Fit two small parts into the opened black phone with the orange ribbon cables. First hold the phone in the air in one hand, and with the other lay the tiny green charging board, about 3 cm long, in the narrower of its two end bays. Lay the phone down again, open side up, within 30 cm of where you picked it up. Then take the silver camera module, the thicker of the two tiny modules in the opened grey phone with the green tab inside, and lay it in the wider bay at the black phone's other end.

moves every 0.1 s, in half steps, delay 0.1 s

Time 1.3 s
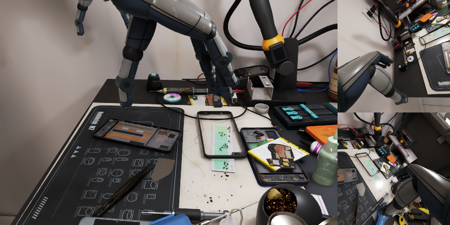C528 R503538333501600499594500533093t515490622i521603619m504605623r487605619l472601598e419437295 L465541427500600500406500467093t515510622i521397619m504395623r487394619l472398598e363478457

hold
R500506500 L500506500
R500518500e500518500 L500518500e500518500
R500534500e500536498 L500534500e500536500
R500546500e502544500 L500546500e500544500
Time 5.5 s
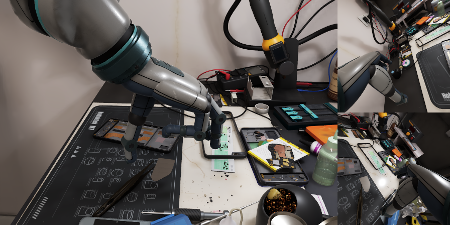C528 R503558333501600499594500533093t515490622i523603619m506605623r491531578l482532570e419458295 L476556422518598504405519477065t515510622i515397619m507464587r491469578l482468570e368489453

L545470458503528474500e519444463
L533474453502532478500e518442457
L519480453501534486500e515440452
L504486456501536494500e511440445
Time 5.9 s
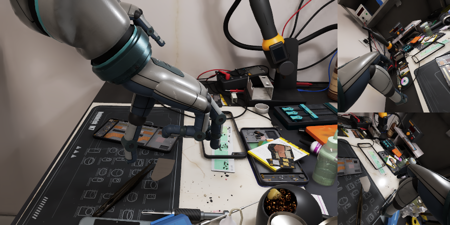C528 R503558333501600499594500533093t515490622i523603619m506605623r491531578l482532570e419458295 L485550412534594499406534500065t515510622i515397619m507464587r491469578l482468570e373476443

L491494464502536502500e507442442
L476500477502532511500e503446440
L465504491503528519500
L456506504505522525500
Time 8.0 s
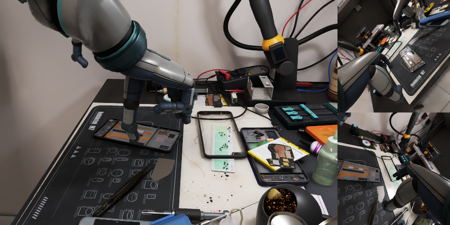C528 R496560353501600500575500566076t515505624i523594622m506596624r491531577l482532569e429464286 L465556399502600500406502533029t515487610i516421608m507464587r491469578l482468570e375455412

R481506555502468500500 L502530458t500496498i500502498m500500499r500500499
R481508555500468500500 L506532460t501487496i502512495m500501496r500501497l501501498
R481510555500466500500 L508534467t500497498i500503500m499500500r500500499l501500500
R481512555502466500500 L509536473m500500501
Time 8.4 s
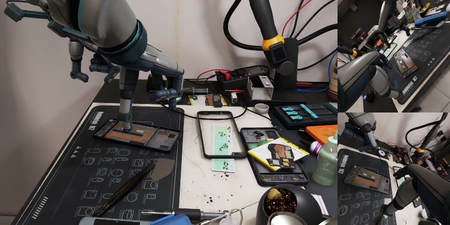C528 R492562365501600500555500583089t514495622i523599621m506600623r491532578l481533570e437472284 L465563390502600500406502533012t517474605i518431603m507464585r491469577l482468569e381457411

R482518553502466500500 L510532480498502500500t500497498i500505499m500500501r500500499l501500500
R482524550502470500500 L510528488t500501500i499499500m500500501r500500501l500500501
R486532540502482500500 L511524494
R488534528 L509520496i499496501
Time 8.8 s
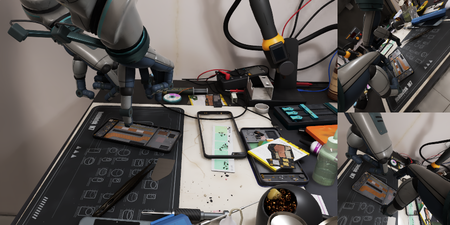C528 R488566376500600501535499594090t514495622i523599621m506600623r491532578l481533570e445481286 L468570386501600499406502534011t517474603i518432604m506464586r492469578l482468570e388461413

R493524517500498500500 L505510497
hold
L500500500
hold
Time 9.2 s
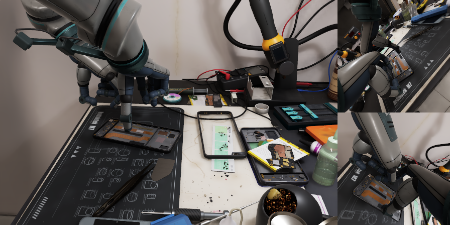C528 R487570379500600500533499594090t514495622i523599621m506600623r491532578l481533570e445482289 L469572386502600499406502534014t517475604i517429605m506464587r492469579l482468570e389462414

R501502496 L500504498
R502516488 L501524494
R504530478 L502542488
R505534483 L504546491
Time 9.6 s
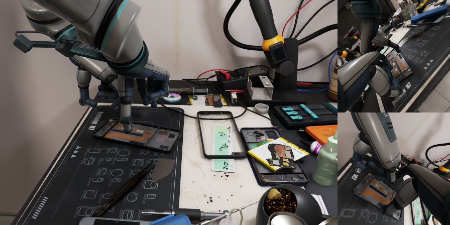C528 R488573378501600501533499594090t514495622i523599621m506600623r491532578l481533570e446484287 L469575385502600499406502534014t517475604i517429605m506464587r492469579l482468570e393465415

R504528491 L501538494
R501516496 L498520498
L500506500
R500500500502500500500 L500500500
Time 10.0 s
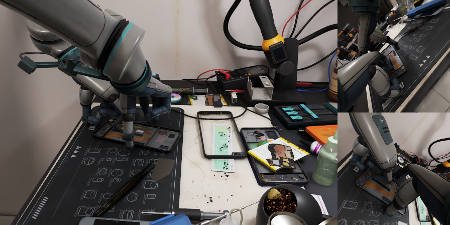C528 R488577376500600501533499594090t514495622i523599621m506600623r491532578l481533570e447485287 L469582384502600499406502534014t517475604i517429605m506464587r492469579l482468570e396468418

R500500500
hold
hold
R500504500 L500502500
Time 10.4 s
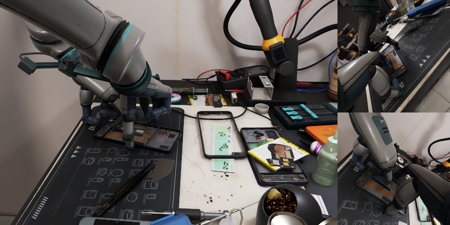C528 R488577376500600501533499594090t514495622i523599621m506600623r491532578l481533570e447486287 L469582383502600499406502534014t517475604i517429605m506464587r492469579l482468570e396468418

R500506500 L500506500
R500506500 L500506500
R500504500 L500504500
R500504500 L500504500
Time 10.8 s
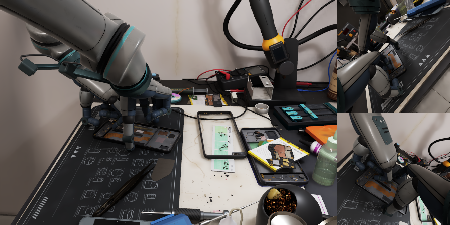C528 R488578376500600501533499594090t514495622i523599621m506600623r491532578l481533570e448486287 L469583383502600499406502534014t517475604i517429605m506464587r492469579l482468570e397469418

hold
hold
Rt501500500 Lt501495500i501504501
R500502500
Li500504500
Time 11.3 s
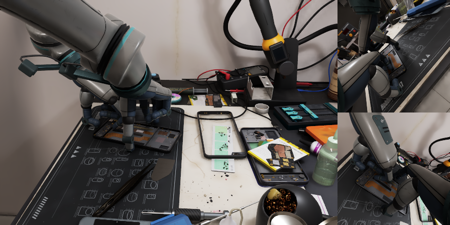C528 R488579376500600501533499594090t515495622i523599621m506600623r491532578l481533570e448486287 L469583383502600499406502534011t517473604i518431605m506464587r492469579l482468570e397469418

Lt500499500i500505500
Lt499503500
R500504500 Lt500503500i501504500
Li501505499
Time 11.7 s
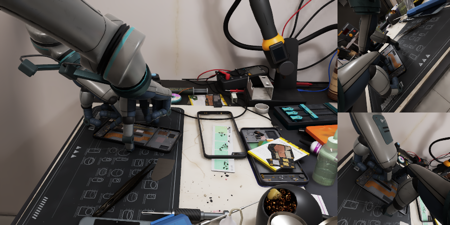C528 R488579376500600501533499594090t515495622i523599621m506600623r491532578l481533570e448486287 L469583383502600499406502534008t517473604i518436605m506464587r492469579l482468570e397469418

R500502500 Lt500501500
Lt500499500i500501500r500500499
Lt500496499i500502499m500500498r500500497l501500499
Lt500495499i500503499m500502496r500501496l501501497
